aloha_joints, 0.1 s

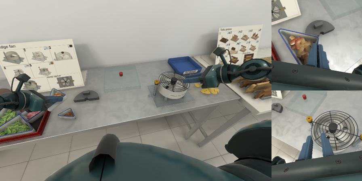R joints 27 107 -44 126 -60 19 -32, 424 -333 195, 64 46 -61, 58 -81 -1, 21. L joints 37 73 -46 112 -99 42 -10, 499 273 121, 55 -47 -69, -65 -76 -1, 3. Torso joints 382. Base. Camera 108 -17 510, 68 -15 -72, -22 -98 0
[0.648, 1.270, -0.808, 1.955, -1.720, 0.733, -0.182, 0.02, 0.472, 1.862, -0.770, 2.193, -1.039, 0.323, -0.560, 0.19, 0.382, 0.000, 0.000, 0.000]

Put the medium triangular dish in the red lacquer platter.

[0.628, 1.303, -0.802, 2.006, -1.920, 0.717, 0.110, 0.00, 0.473, 1.863, -0.771, 2.194, -1.038, 0.323, -0.561, 0.19, 0.382, 0.000, 0.000, 0.000]
